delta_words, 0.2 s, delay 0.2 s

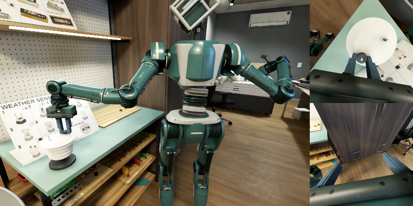R 701 162 1170, -52 53 67, 68 -22 70, 110. L -411 352 654, 1 100 0, -100 1 0, 25. Base. Camera 504, 0 31 95, 100 -1 0

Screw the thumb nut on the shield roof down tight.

R left 1 up 1 tipaway 0 L right 0 close 25
